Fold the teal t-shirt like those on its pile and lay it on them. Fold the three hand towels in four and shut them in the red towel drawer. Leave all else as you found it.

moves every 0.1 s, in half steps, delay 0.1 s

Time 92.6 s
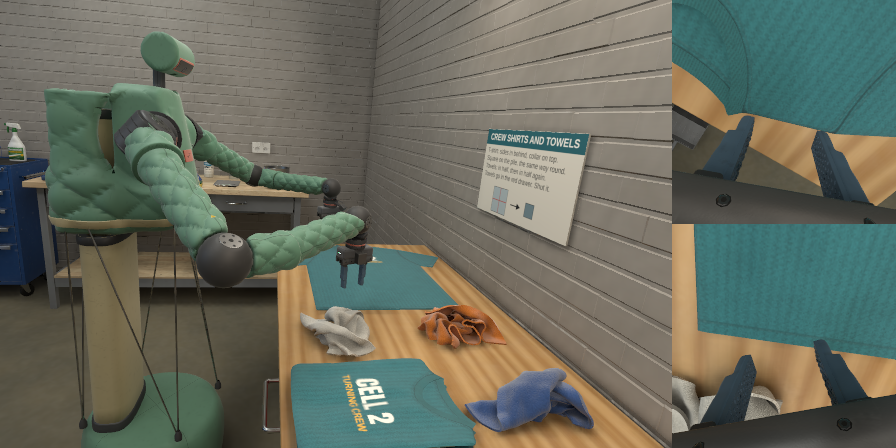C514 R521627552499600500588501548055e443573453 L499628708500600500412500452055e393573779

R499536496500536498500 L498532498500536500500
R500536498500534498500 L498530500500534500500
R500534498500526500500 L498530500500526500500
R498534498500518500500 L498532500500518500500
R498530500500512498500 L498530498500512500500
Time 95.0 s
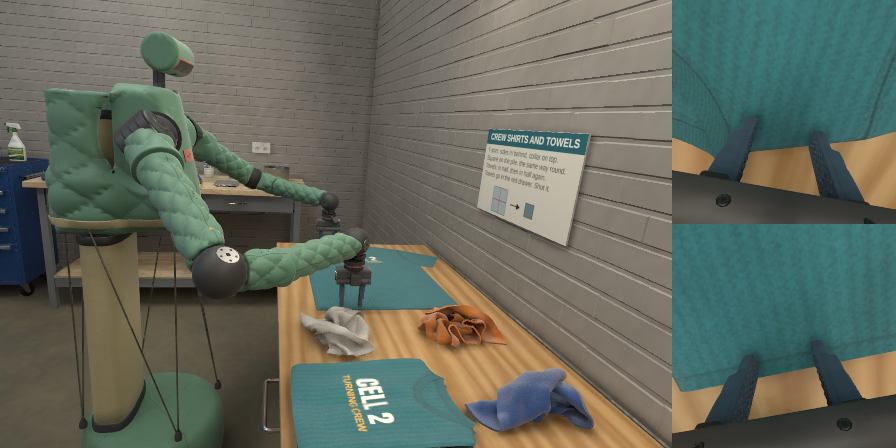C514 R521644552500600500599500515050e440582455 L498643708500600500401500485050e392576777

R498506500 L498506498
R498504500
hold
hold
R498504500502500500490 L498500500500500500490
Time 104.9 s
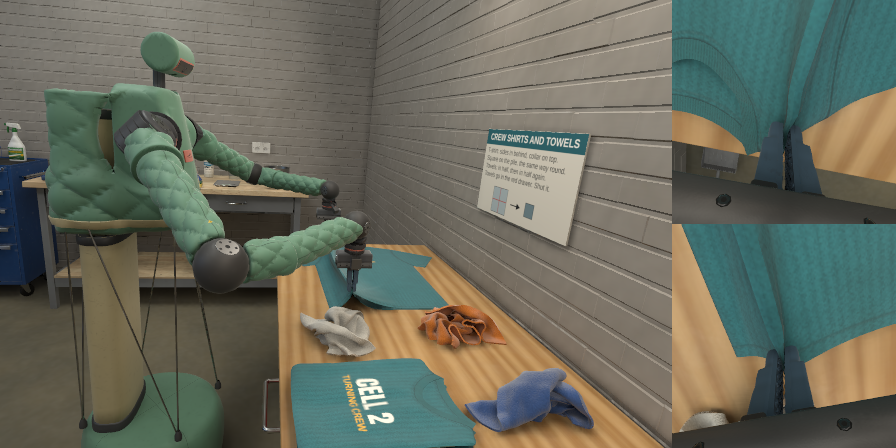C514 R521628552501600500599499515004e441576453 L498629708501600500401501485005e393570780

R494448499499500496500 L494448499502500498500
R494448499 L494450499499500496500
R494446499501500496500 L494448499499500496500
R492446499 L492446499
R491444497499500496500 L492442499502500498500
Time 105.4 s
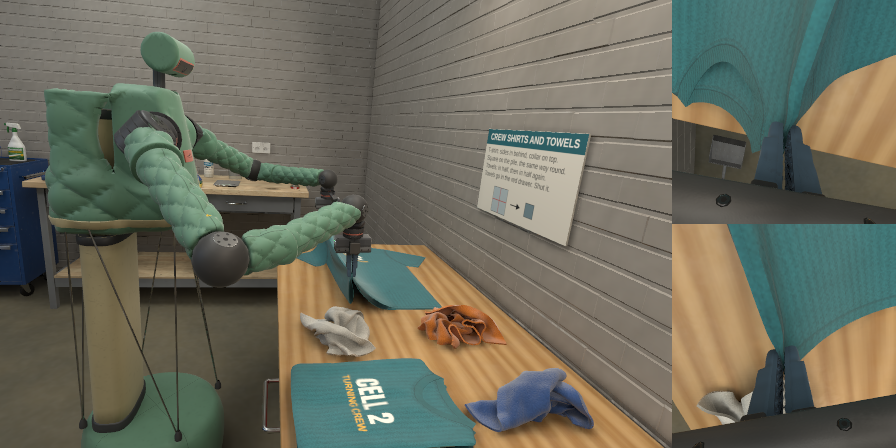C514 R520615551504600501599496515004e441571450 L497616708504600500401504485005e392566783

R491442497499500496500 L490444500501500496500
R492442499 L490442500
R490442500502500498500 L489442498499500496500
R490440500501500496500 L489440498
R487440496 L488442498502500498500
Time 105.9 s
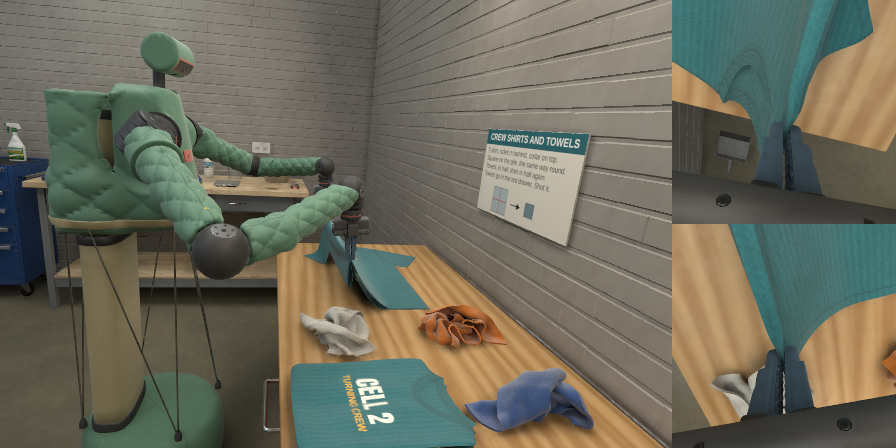C514 R518601551507600501599493515004e442566448 L495601708507600501401507485005e391561785

R487440496500500498500 L490440500501500496500
R488438498501500496500 L489436498e511478502
R488436498 L486434498499500496500
R486436498499500496500 L486434498502500498500
R486434498 L486434498502500498500
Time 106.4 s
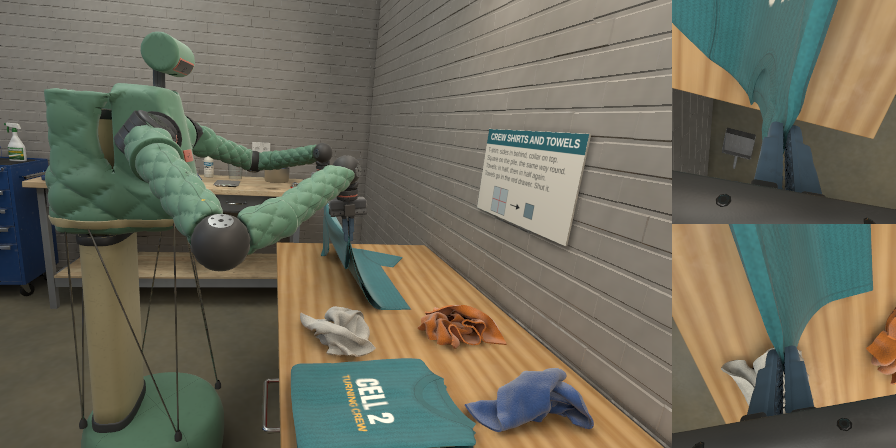C514 R515586551511599502598489514004e443561446 L492586708511599501402511485005e391555787

R486432498501500496500e514470502 L486432498501500496500
R488432498e513456494 L486432498
R485436496e512464496 L485436496500500498500
R489456498500500498500e511482502 L489456498500500498500
R494482499
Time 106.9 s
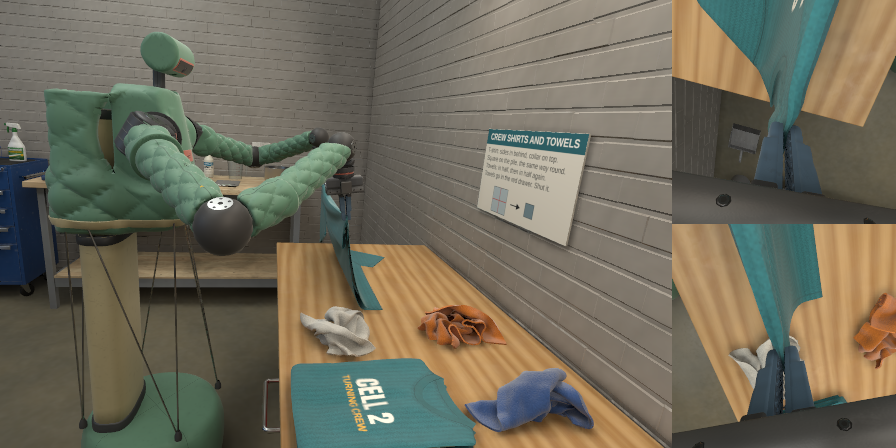C514 R512569550513599502598486514004e444552444 L489569707513599502402513485005e392549788

L498498500
hold
hold
hold
hold
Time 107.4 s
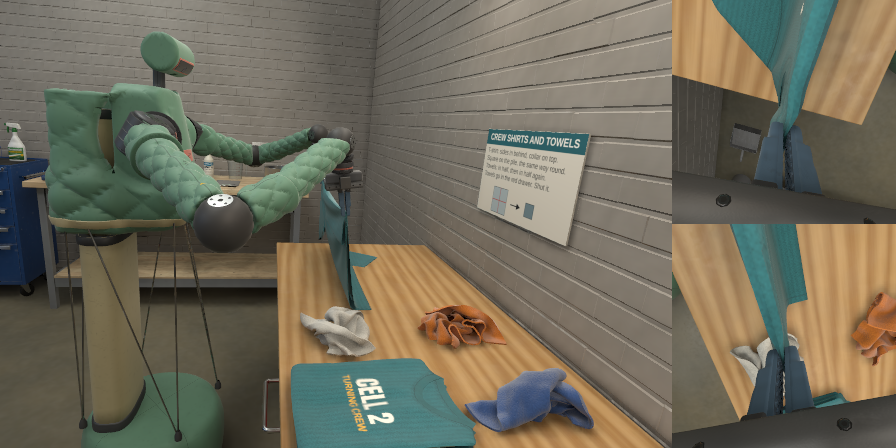C514 R512567550514599502598486515004e444551444 L489567707514599502402514485005e392548788

hold
hold
hold
hold
hold
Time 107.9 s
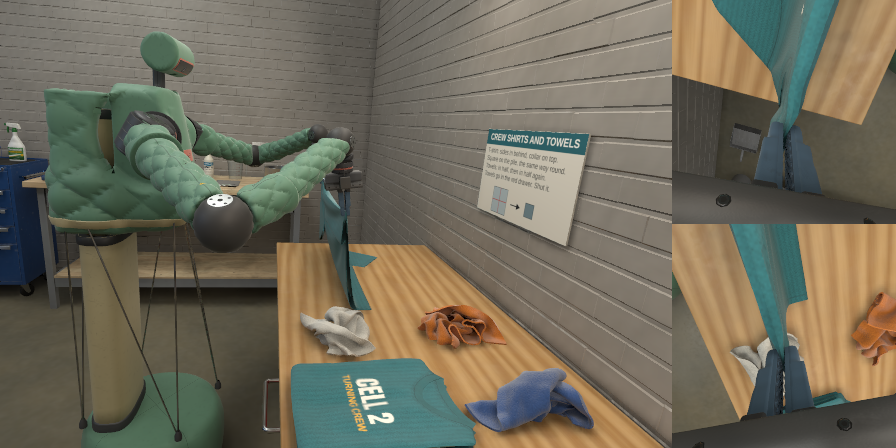C514 R511567550514599502598486515004e444551444 L488567707514599502402514485005e392548788

hold
hold
hold
hold
hold
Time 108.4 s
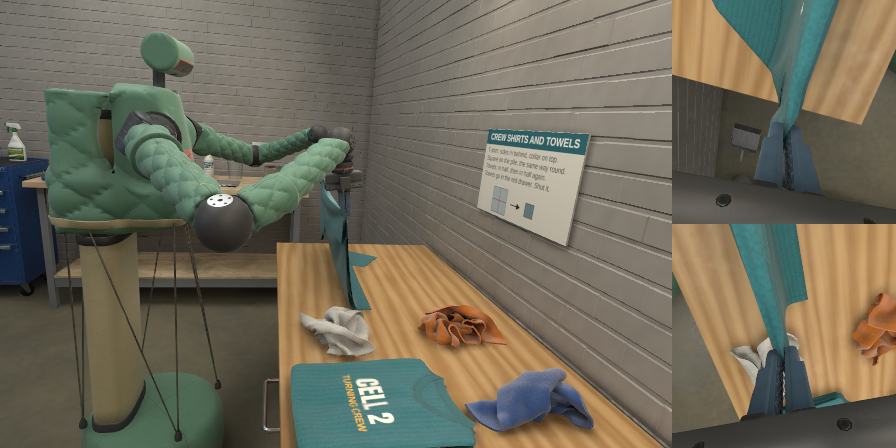C514 R511567550514599502598486515004e444551444 L488567707514599502402514485005e392548788

hold
hold
hold
hold
hold
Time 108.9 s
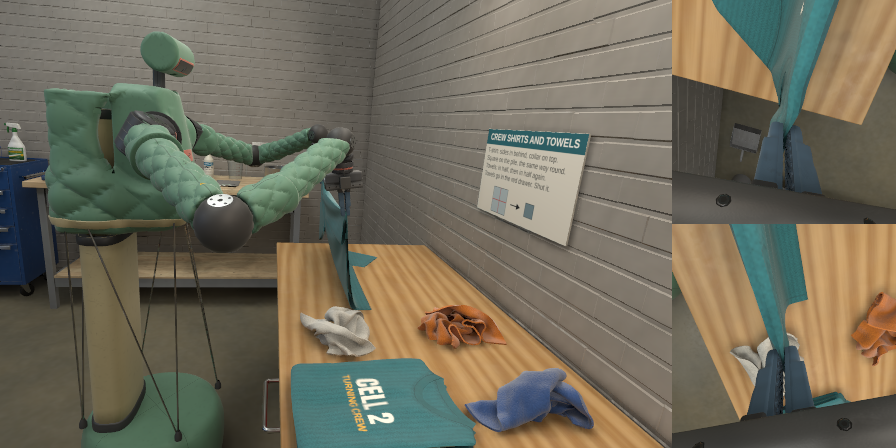C514 R511567550514599502598486515004e444551444 L488567707514599502402514485005e392548788

hold
hold
R488476498501500496500 L486476498501500496500
R477456496501500494500 L475454498501500494500
R469442495501500492500e498466488 L469442497501500492500
R469444495501500492500e498454486 L471444497501500492500
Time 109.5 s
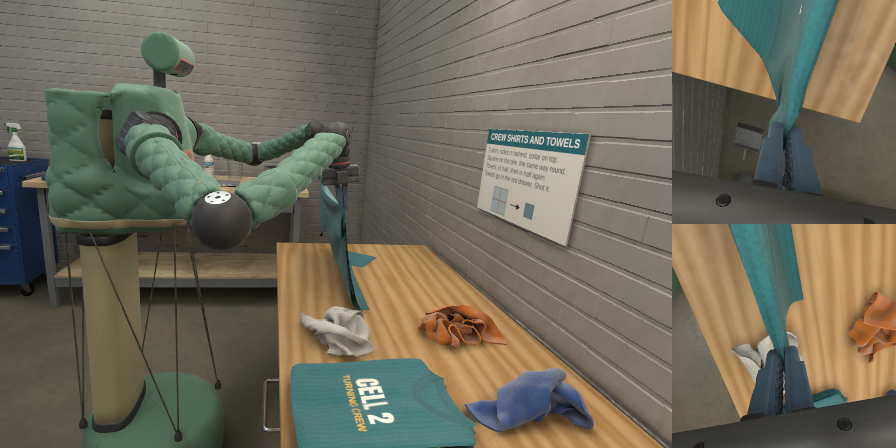C514 R509562550517599503597483515004e444549443 L486562707517599502403517485005e390547789

R473444494501500492500e498462490 L471446495501500492500
R473446496501500494500e499476492 L471446497501500494500
R473448496501500494500 L473446496501500494500
R473446496501500494500 L475446496501500494500
R473446496501500494500 L471448495503500491500e493468509
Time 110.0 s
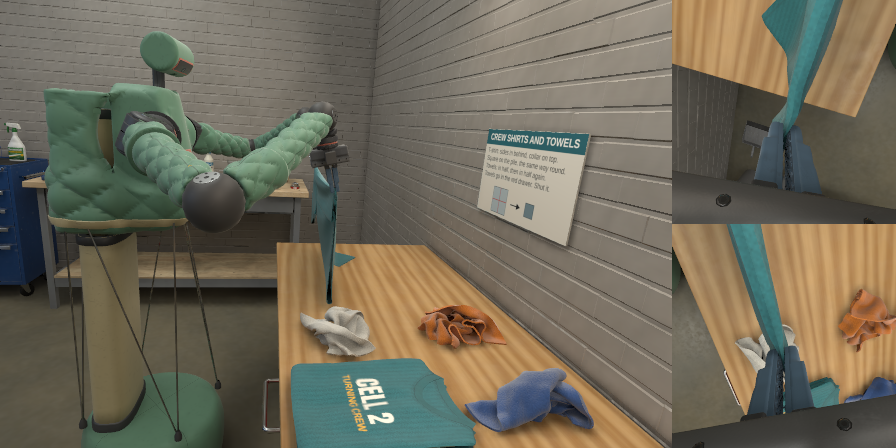C514 R502548549524597503596476514004e441539439 L479548706523597503404524486005e388541791

R471444495501500492500 L471444497503500491500e490456512
R469444495503500491500 L469444497501500492500e491460508
R469444495503500491500e495468493 L471444495501500494500
R471448497501500492500e497460494 L471446495501500494500
R473446496501500492500e497464494 L473446496501500492500
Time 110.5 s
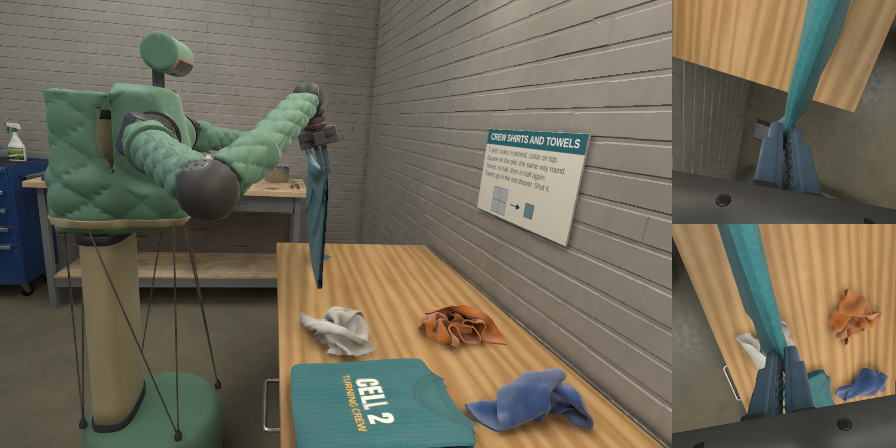C514 R494534548531595505594469514004e439533436 L472535704530595505406530486005e384532794

R473446496501500494500e499474496 L471446499501500492500
R471444497501500494500e504480501 L471446497501500494500
R471444495501500494500e504482501 L471444495501500494500e497470505
R471446495501500492500e497474496 L471446495501500492500e489458506
R471446495501500492500e493462493 L471444497501500492500e492466503
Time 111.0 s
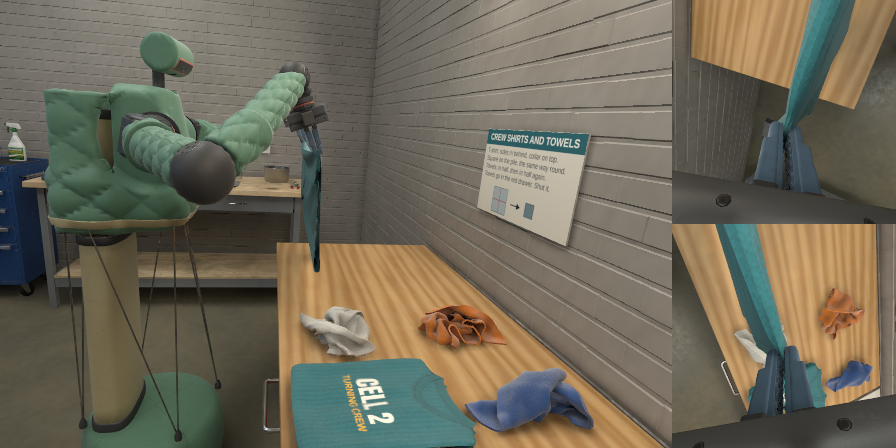C514 R488521547536593505592463514004e438525435 L465521704536593506408537486005e383526795

R473448496501500494500e495468497 L471450497501500494500e502478500
R481464497501500496500 L481466497501500496500e506490499
L492486499
hold
hold
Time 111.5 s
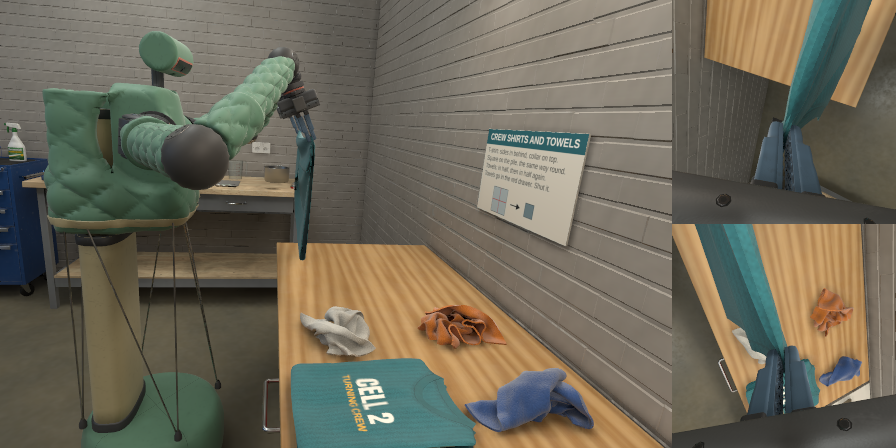C514 R483513546540591506590459513004e436518433 L460513703540591506410541487005e380519795

hold
R496496499
hold
hold
hold
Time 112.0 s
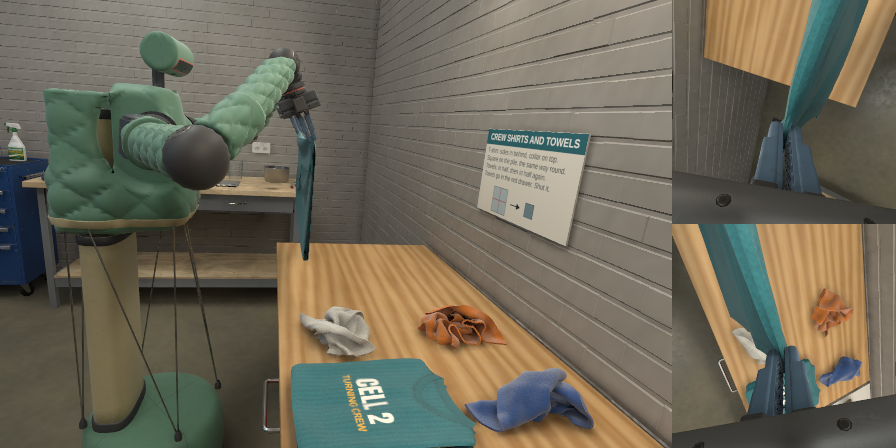C514 R484513546540591506590459513004e436518433 L460513703540591506410541487005e380519796

hold
hold
hold
hold
hold
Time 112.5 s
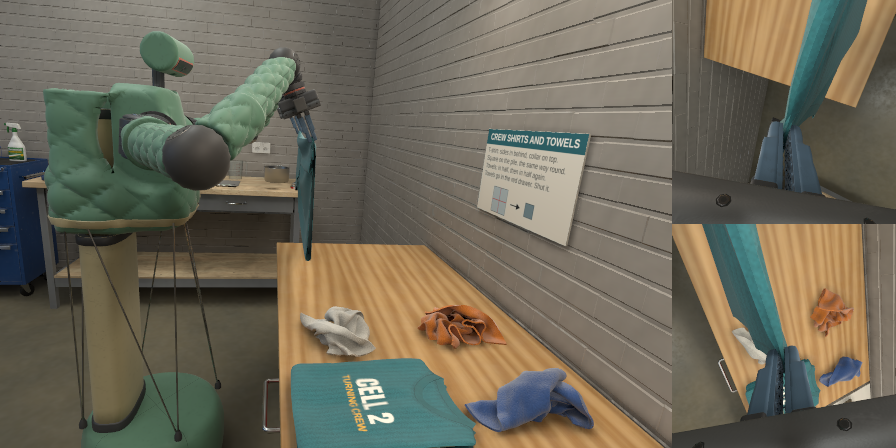C514 R484513546540591506590459513004e436518433 L461513703540591506410541486005e380519795

hold
hold
hold
hold
hold
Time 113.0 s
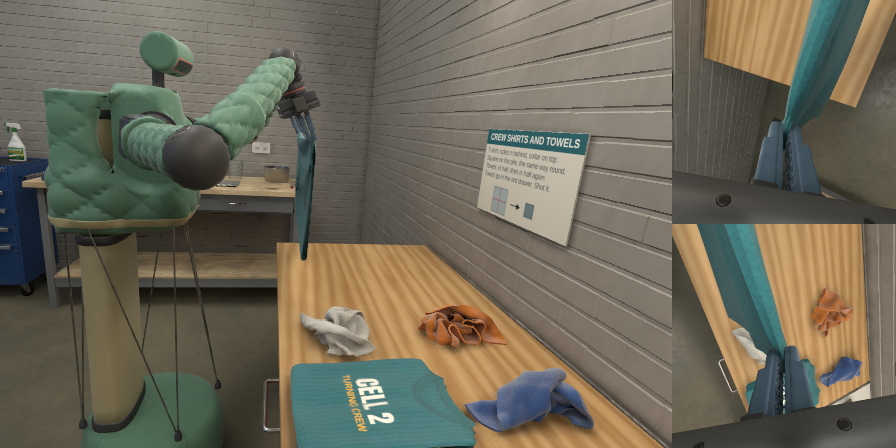C514 R484513546540591506590459513004e436518433 L461513703540591506410541486005e380519796

hold
hold
hold
hold
hold
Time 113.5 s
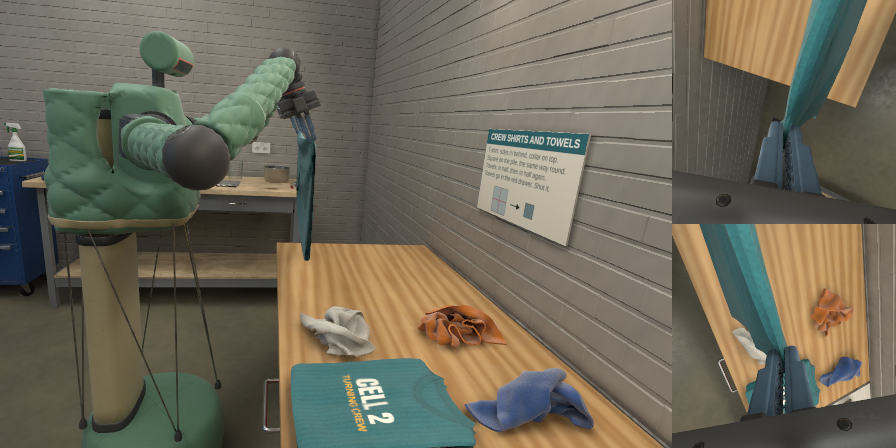C514 R484513546540591506590459513004e436518433 L461513703540591506410541486005e380519796

hold
hold
hold
hold
hold
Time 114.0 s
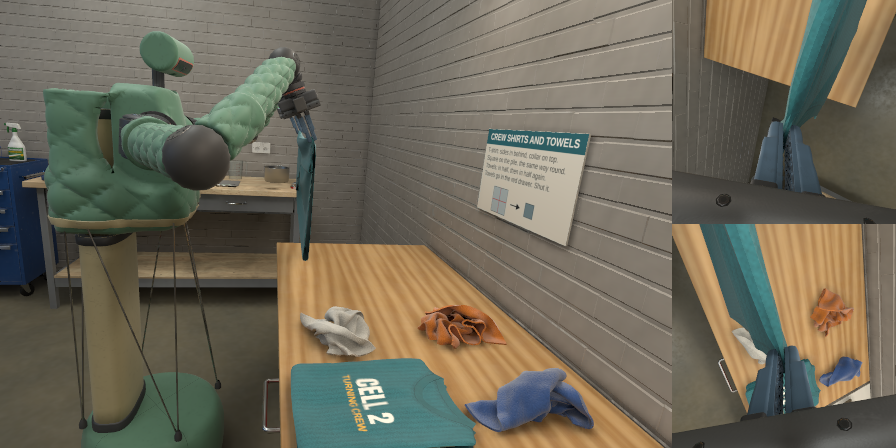C514 R484513546540591506590459513004e436518433 L461513703540591506410541486005e380519796

hold
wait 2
R509508503500500502500 L511508502500500502500
R521518505499500504500 L523518506
R532526507 L530526507499500504500
R533528507499502504500 L532528507499500504500
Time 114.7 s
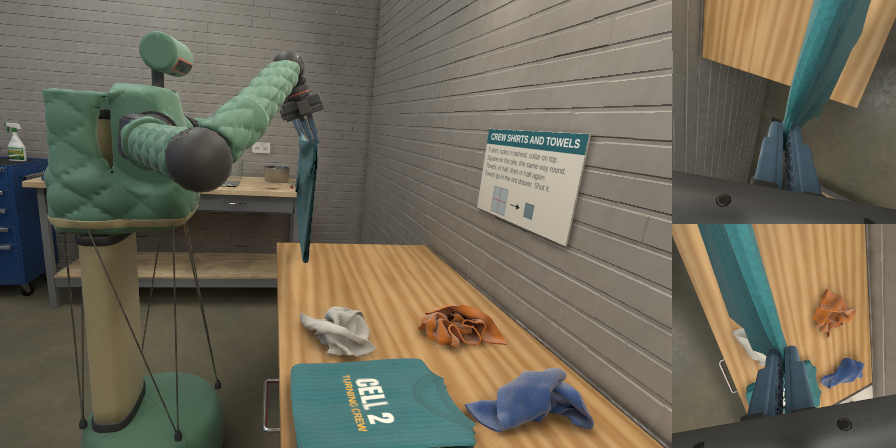C514 R487516547538592506591461514004e437519434 L464516704539592506409539487005e381521795

R529530505 L532530507499500504500
R529532505501500504500 L529532505501500504500
R531534505501500504500 L529532505501500504500
R533534505499500504500 L533534505499500504500
R537538504499500504500 L537538506499500504500
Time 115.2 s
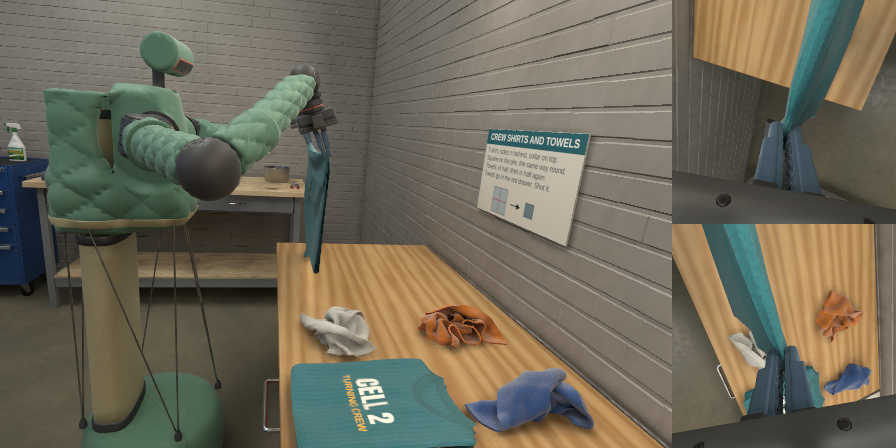C514 R496525549535594505593465513004e440523436 L473525706534594505407535486005e384525794

R537542506499500504500 L539542506501500504500
R539544506499500504500 L539546506501500504500
R539548506 L539548506499500504500
R541550506500500502500 L539550506
R541552506501500504500 L541552506501500504500
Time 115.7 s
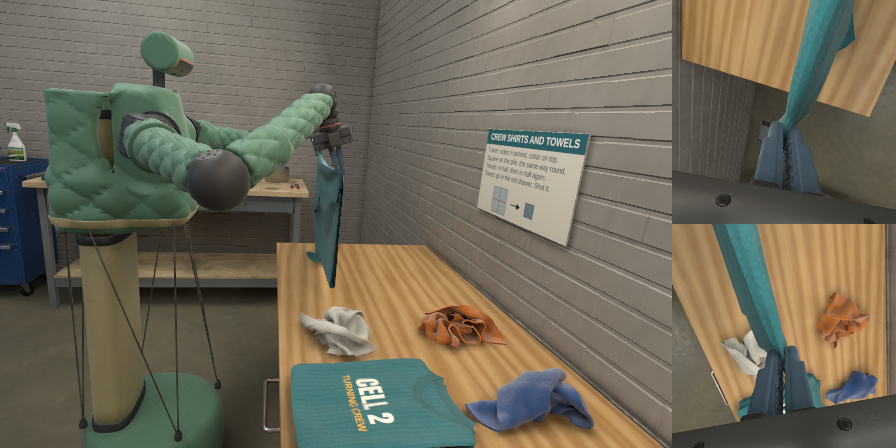C514 R507537550531595504594469514004e444528439 L484538707530595504406530486005e388530792

R543552505499500504500 L544552507501500504500
R546556507499500504500 L546554507499500504500
R546556507499500504500 L544556507499500504500
R543554505501500504500 L544554507e530522483
R541554506501500504500 L544552507501500504500e530520485
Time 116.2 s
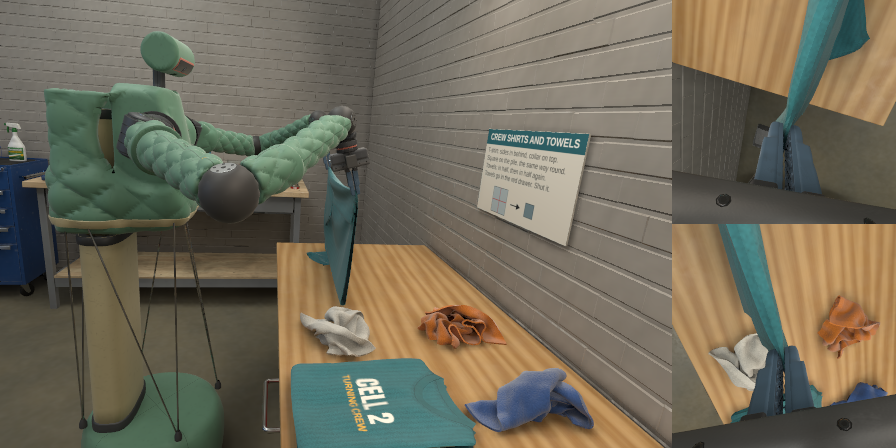C514 R519552552526596504595474514004e447535443 L496553709526597504405526486005e393536790

R543552505e524518526 L543550505
R543548505498500502500 L541548506500500502500
R544548507498500502500 L543550505498500502500
R542548507500500502500 L544550507
R543548505500500502500 L542548507500500502500
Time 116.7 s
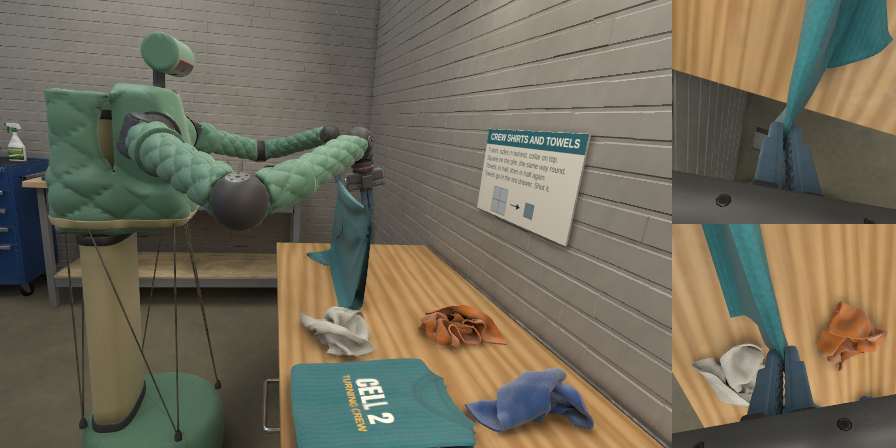C514 R531567554523597503596477514004e452540448 L508567711523597503404523486005e399541787

R541546506 L541546506500500502500
R542548507500500502500 L543546505500500502500
R543546505 L542546507500500502500
R543546505498500502500 L543546505
R543546505 L544546507500500502500
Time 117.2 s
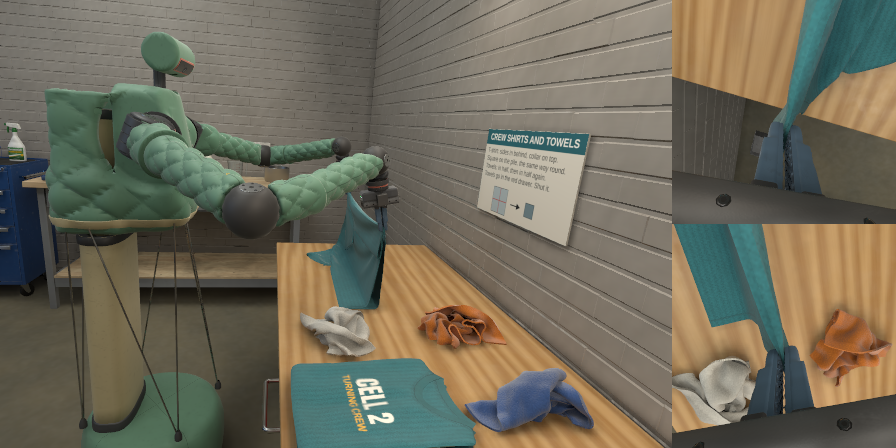C514 R543580556520598503597479514004e456545453 L520580712520598503403520486005e405547782

R544546507 L544546507
R543544505500500502500 L542546507500500502500
R541542506 L541542506
R544542507500500502500 L543542505500500502500
R543544505 L544542507
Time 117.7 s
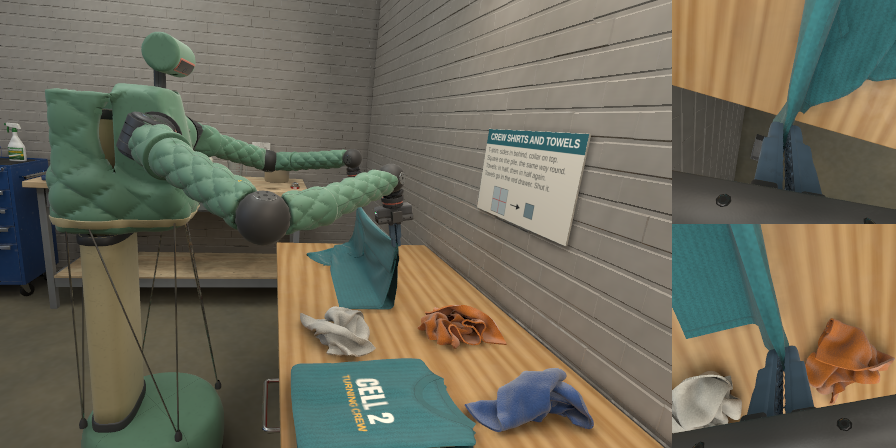C514 R555593557518598503597482514004e461550460 L532593714518598503403518486005e412552777

R543540505498500500500 L543540505e541514467
R543540505 L544540507500500500500
R544538507500500500500 L544538507
R543540505 L544540507500500502500
R544538507500500500500 L543538505
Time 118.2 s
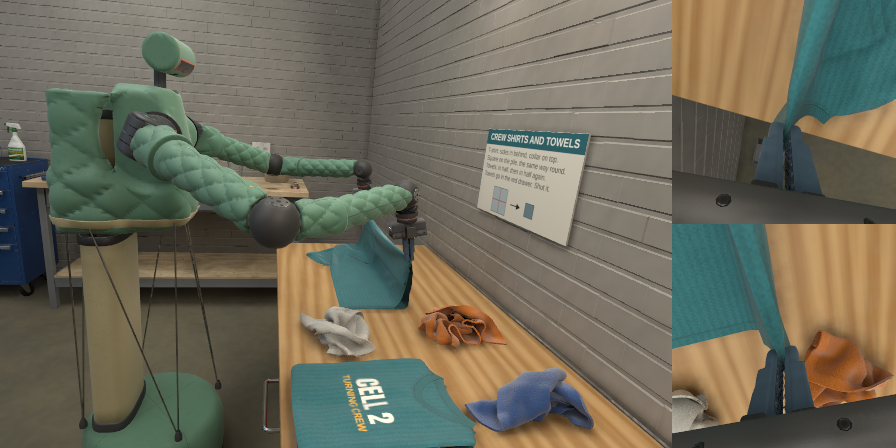C514 R567604559517599503598483514004e466554468 L544604716517599502402517486005e419556771

R543538505 L543538505
R544538507500500502500 L544538507
R545538505 L546536507500500500500
R546536507 L544536507
R545536505 L545536505500500500500
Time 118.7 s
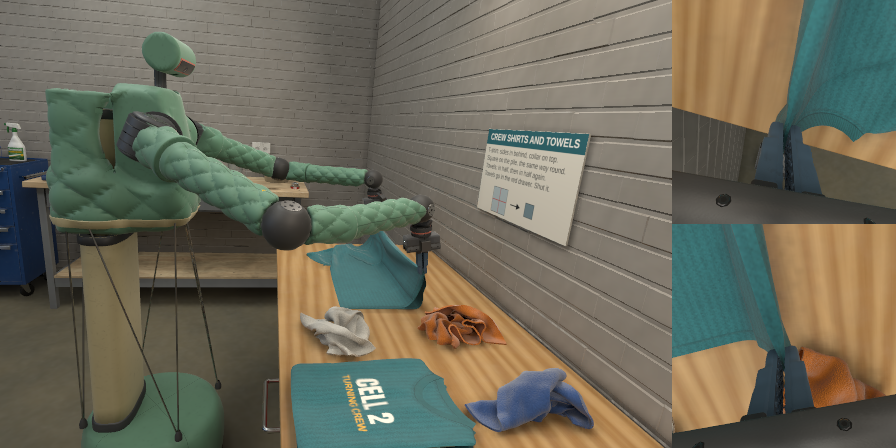C514 R580615561515599503598485515004e471558478 L557615718515599502402515486005e428560762

R544534507498500500500 L544536507
R544534507 L545532505500500500500
R546532507500500500500 L546532507
R541530506 L541530506500500500500
R525516504 L523518504
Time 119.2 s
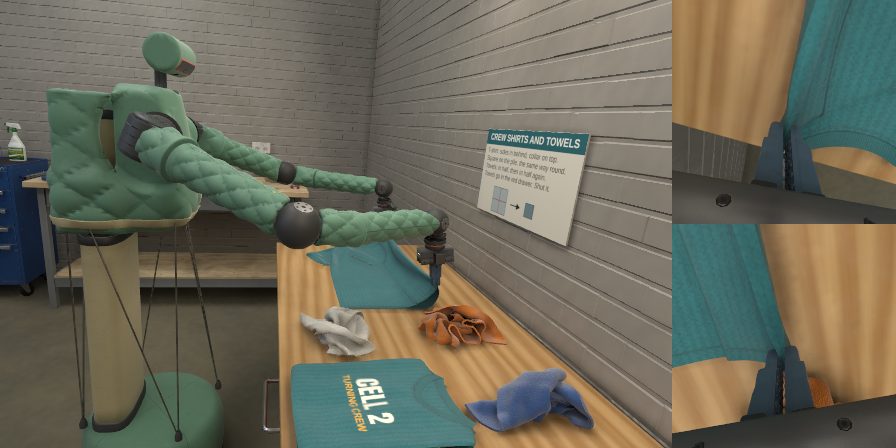C514 R592625563514599502598486515004e477561490 L569626720514599502402514486005e437563752

R506504501
hold
hold
hold
L500498500
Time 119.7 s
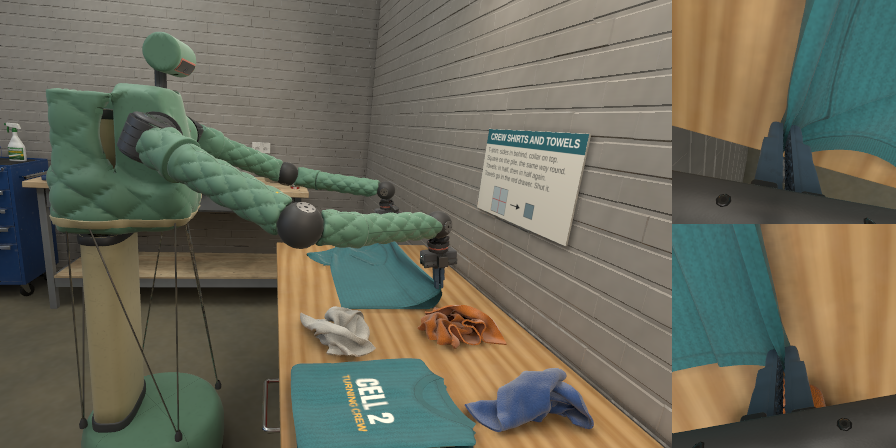C514 R594627563514599502598486515004e478561494 L571627720514599502402514486005e439563749

R500498502 L502498500
R500498502 L502498502
hold
hold
hold
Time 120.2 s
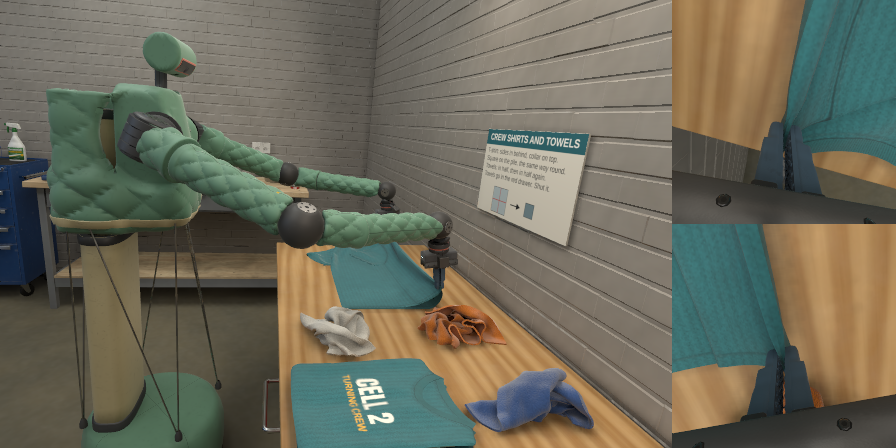C514 R595627563514599502598486515004e478561494 L572628720514599502402514486005e439563749

hold
hold
hold
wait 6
R502506500499500504500 L502504500501500504500
R508514501499500506500 L506514501499500506500
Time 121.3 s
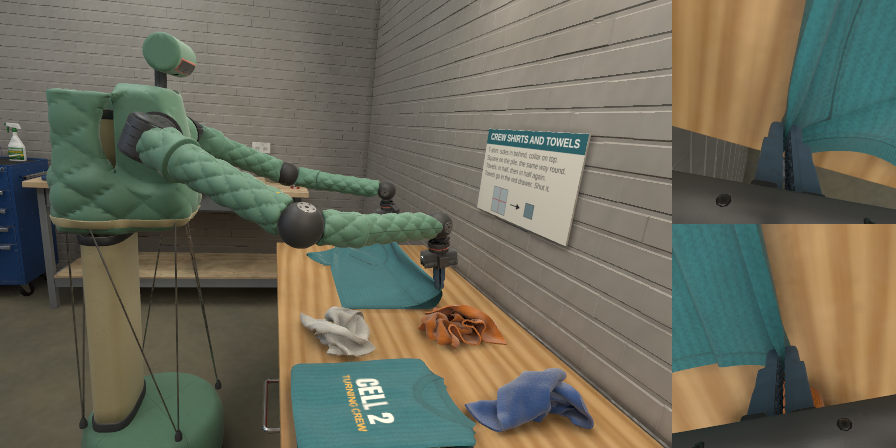C514 R595627563514599502598486515004e478561494 L572628720514599502402514486005e439563749

R511520502499500506500 L510520500499500506500
R510518500499500506500 L510520500499500506500
R511518502499500506500 L510518500501500506500
R510516500499502504500 L511516502501500506500
R510518500499502504500 L511518502501500504500
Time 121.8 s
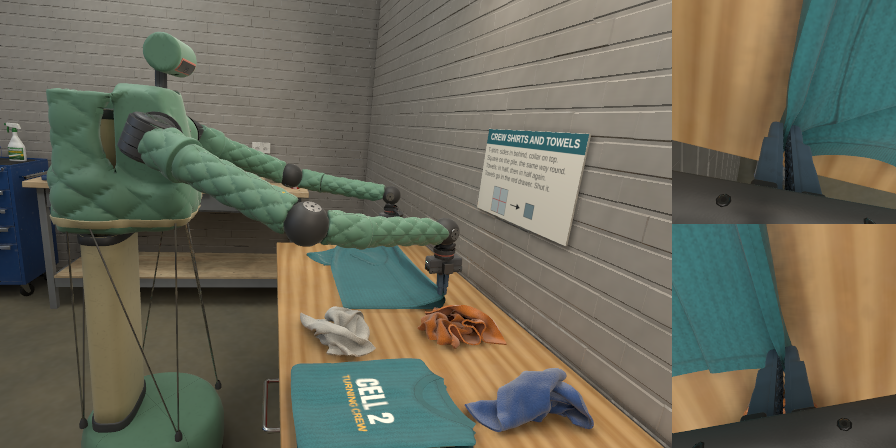C514 R598633564508600501599492515004e481562502 L575634721508600501401508486005e444564742

R510516500499500504500 L509518503499500504500
R510518500499500506500 L508520501499500506500
R511518502499500506500 L510518500499500506500
R511518502499500506500 L510518500499500506500
R509516503499500504500 L509516503501500506500
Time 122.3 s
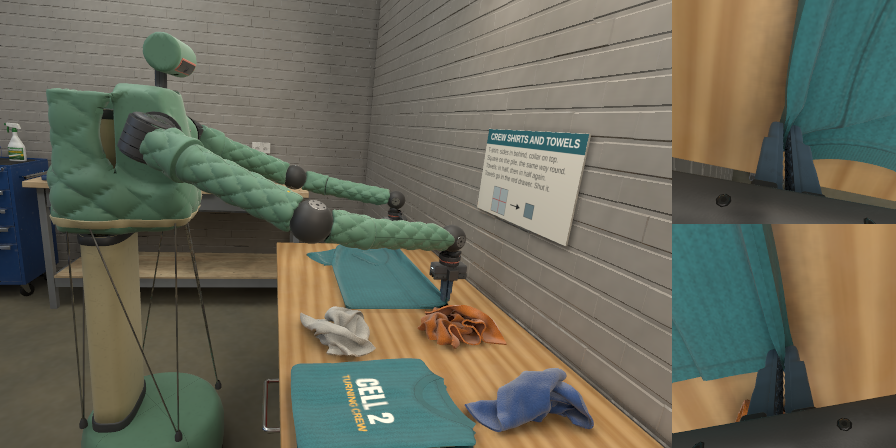C514 R602639564502600501599498514004e484563511 L578639721502600500401502486005e450564734

R502508500498500502500 L504508499
hold
hold
hold
R498498500
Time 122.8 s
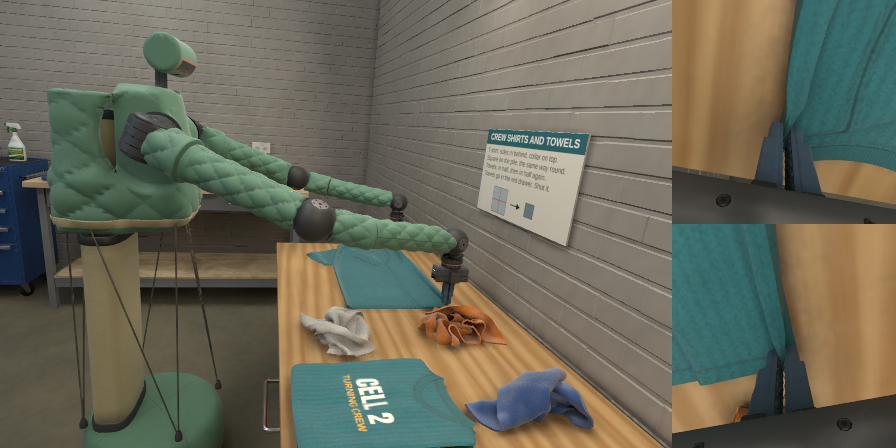C514 R602641564500600500599500514004e485563516 L580641721500600501401500486005e453564729

R498498500500500500507 L498498498498500500507
R500496500
R500494500500500500519 L500496500500500500519
R500494500 L500494500
R498494500500500500512 L500492498500500500512
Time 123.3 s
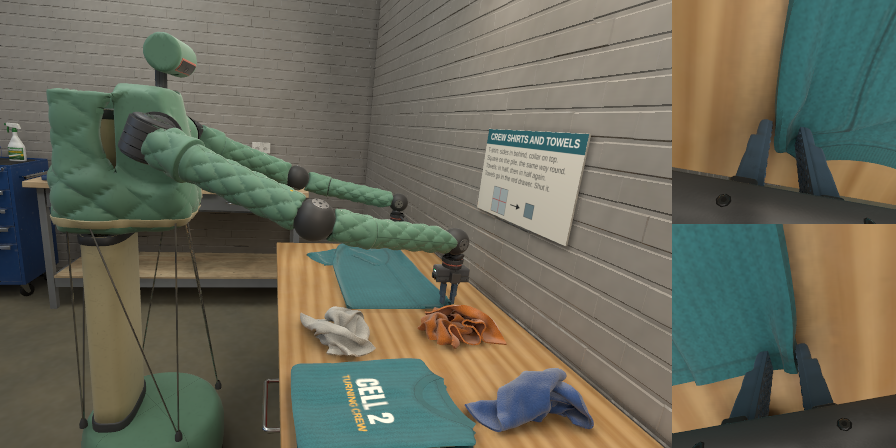C514 R603641564500600500599500514023e485563517 L580642721500600500401500486024e453564729

R498492500 L498492500
R498492500 L498490500
R498490500 L496490501
R496488501 L496488499
R494482499 L496482499
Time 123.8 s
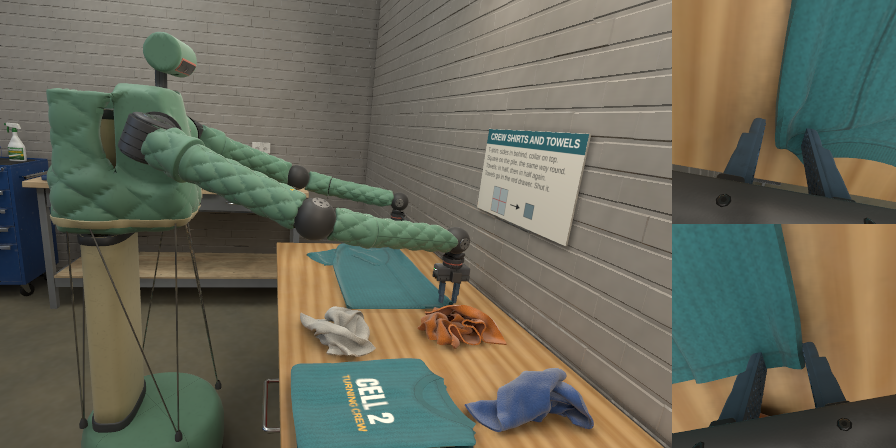C514 R604640565500600500599500514035e486562517 L580640722500600500401500486035e454564728

R494476499500500500505 L496474499500500498505e520484474
R494466499 L491466497
R490456500500500500503 L490458500
R488448498 L488450498
R488442498 L488442498
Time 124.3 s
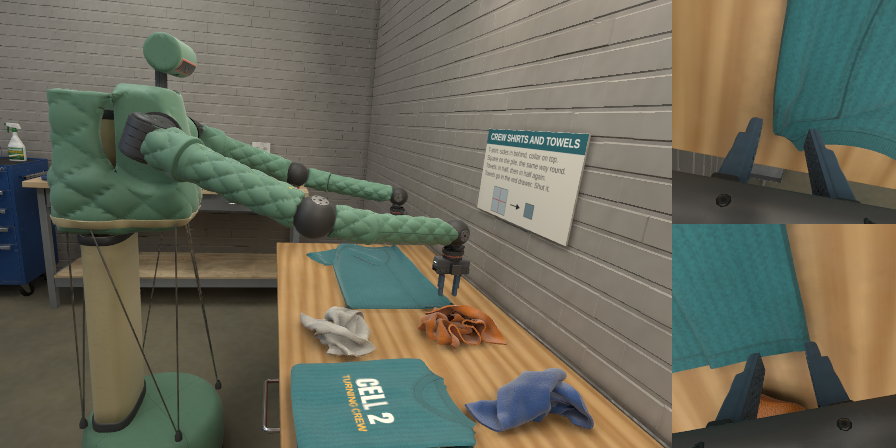C514 R602633564500600499599500514038e485560513 L579633721501600500401501486040e452561733

R486434498 L486432498
R484432499 L484432499
R489456498 L489456498
R496482499502500500505
hold
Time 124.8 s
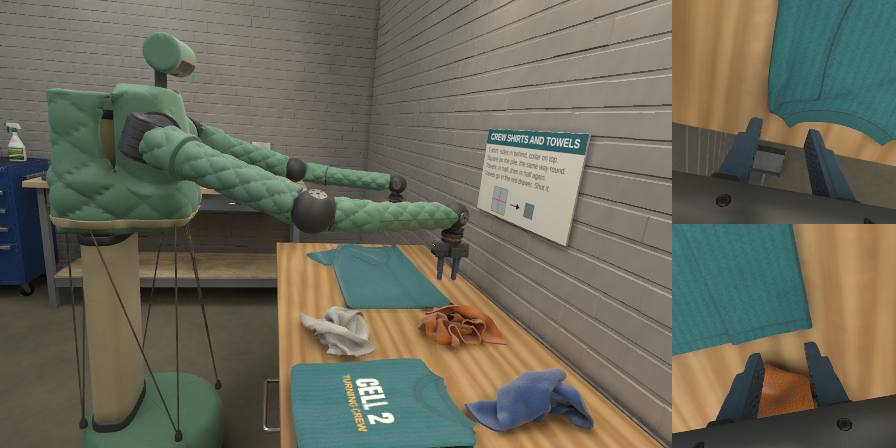C514 R600619564500600500599500514038e485555506 L576619721501600500401501486040e449557740

hold
R498496500500500500497
hold
hold
hold
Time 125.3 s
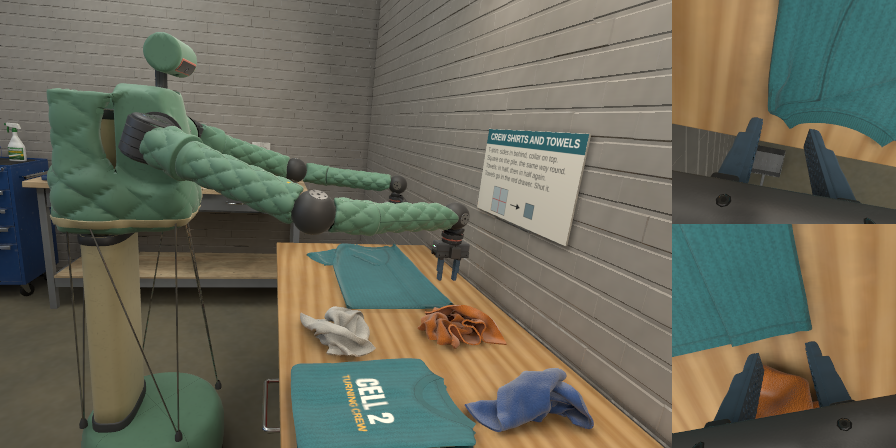C514 R600620564500600500599500514040e485555506 L577620721500600500401500486040e449557739

hold
R467486495 L466482487
R434474490 L431468477
R417466485 L415458473e461504549
R415464487 L414456471
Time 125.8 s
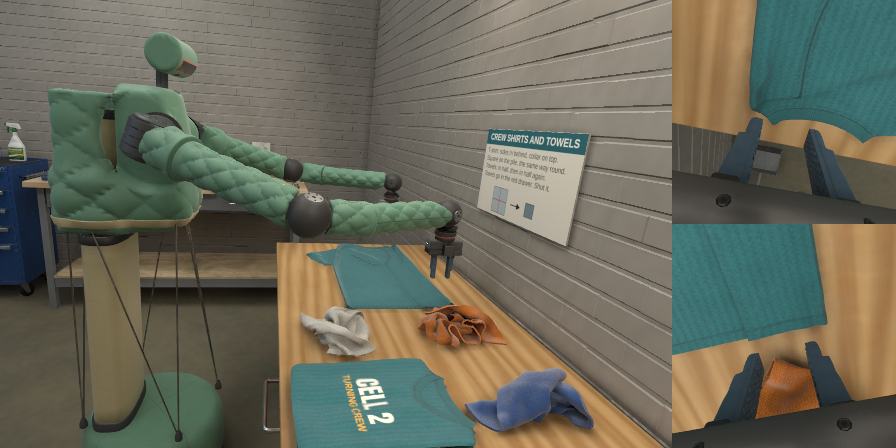C514 R592617563501600500599499514040e482555498 L568617718501600500401501486040e444558746

R419468489 L417460473
R421472488500500502505 L419466473498500502505
R421472488e475510459 L421464472
R421472488 L421462472
R419470489 L417460473500500502497
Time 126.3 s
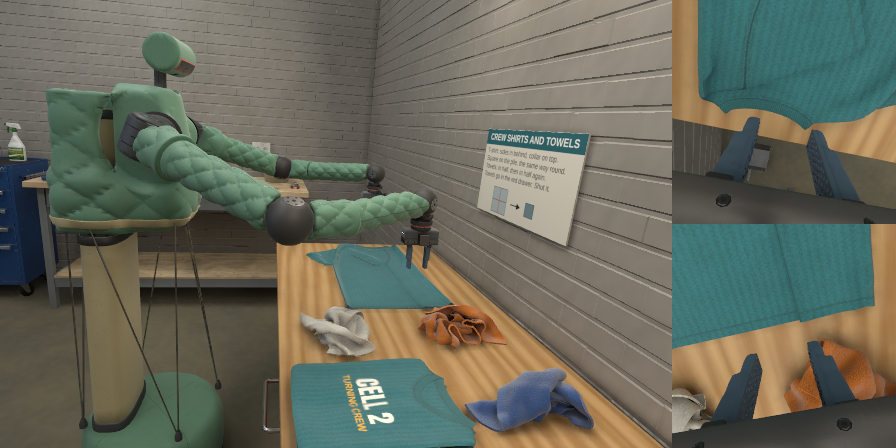C514 R571609560501600500599499514045e473555479 L547607711501600500401501486045e431558761

R417466487 L414460471e470494527
R417466487 L414460471
R419470489 L417460473
R419472489 L417462473
R421470488500500502503 L421462472
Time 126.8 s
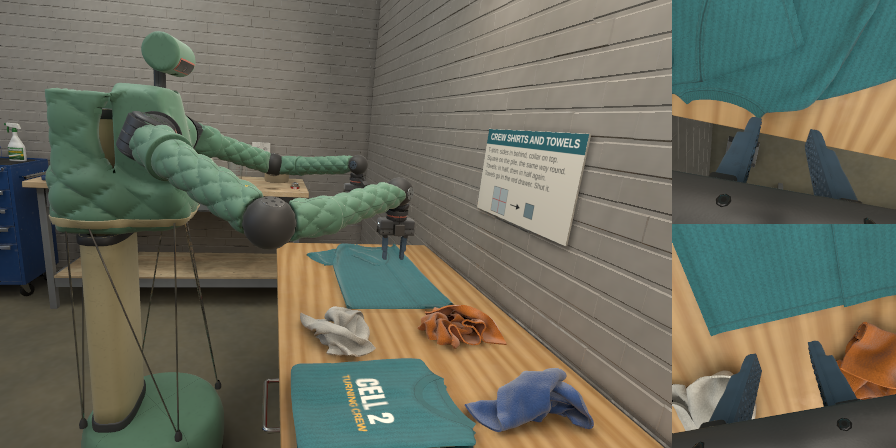C514 R550602557501600500599499514045e464554465 L526597704501600501401501486042e420556770

R419468489 L418462471
R419468489 L415460473498500500505
R417468487500500502496 L414460471
R417468487 L415460473e480490515
R419468489 L416462471500500502500e484486515
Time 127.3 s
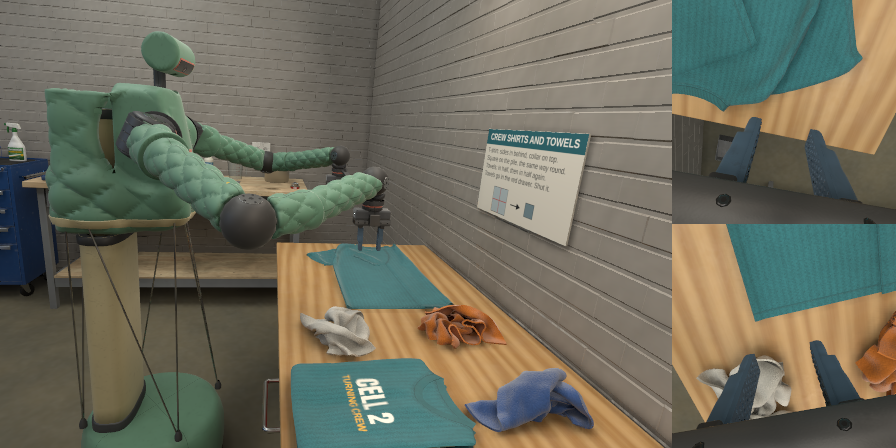C514 R530594553501600500599499515048e454551454 L505588696501600500401501486047e410554777

R427472489 L423464476500500502497
R452482493 L451476484
hold
R498498500 L498498498
hold
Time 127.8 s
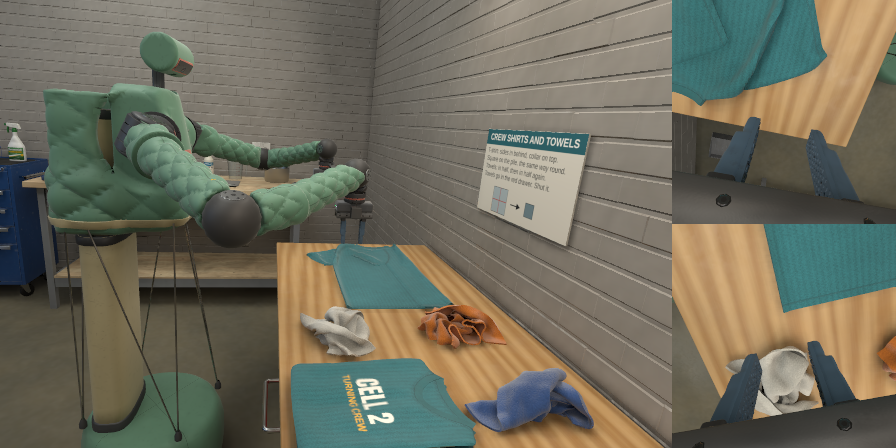C514 R518590552501600500599499515044e448549447 L492582692501600500401501486044e406551781

hold
hold
hold
hold
R496496501 L496498501
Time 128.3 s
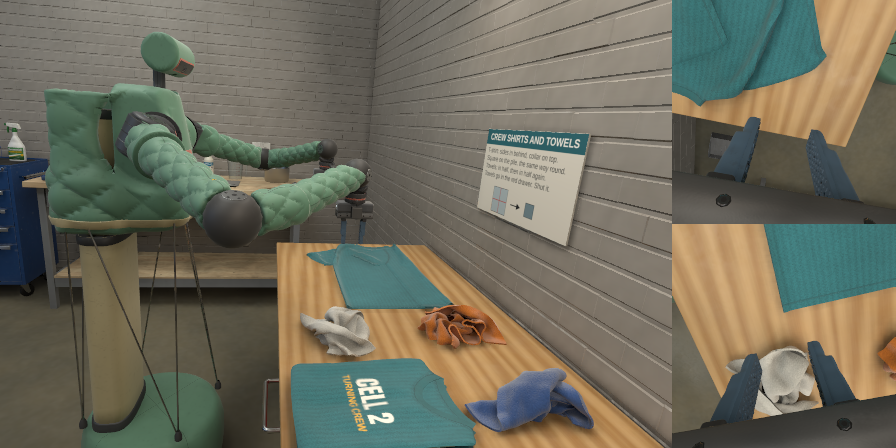C514 R518590552500600500599500515044e448549447 L492582692500600500401500486044e406551781

R496496501 L496498501
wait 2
R502530502 L494536485
R507564505 L489576467
R509582505 L487596459
R511576506500500500503 L490590463500500500503
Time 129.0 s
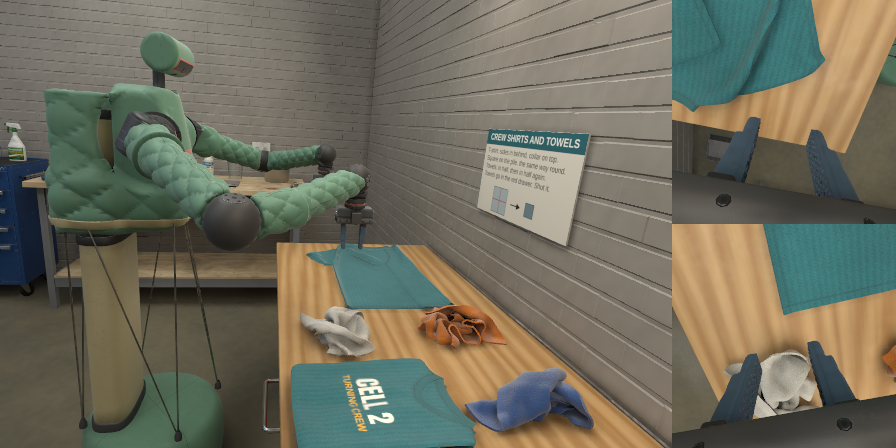C514 R518596552500600500599500515044e448551447 L491590689500600500401500486044e406555780

R509572507 L488584465
R507566505500500498497 L489578467
R507564505 L489576469500500498495
R507560505500500500495 L489572471
R505558505500500500500 L490568473
